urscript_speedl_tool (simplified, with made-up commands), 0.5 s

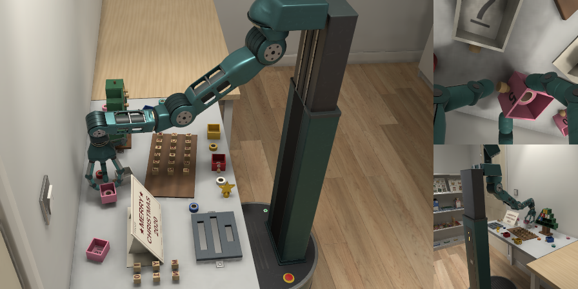R -324 1175 1176, 10 94 -32, 27 -33 -90, 46, tips 0 -24 150, 31 18 152, -30 17 152. Base. Camera 1228, 3 64 76, 100 -4 0

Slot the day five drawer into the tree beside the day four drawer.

speedl(in_tool([0.000, 0.029, -0.083, 0.00, 0.00, 0.00]), a=5)
rq_move(202)
set_thumb([0.000, 0.005, -0.003])
set_index([-0.006, -0.004, -0.004])
set_middle([0.007, -0.004, -0.004])
set_base([0.000, 0.000, 0.000])
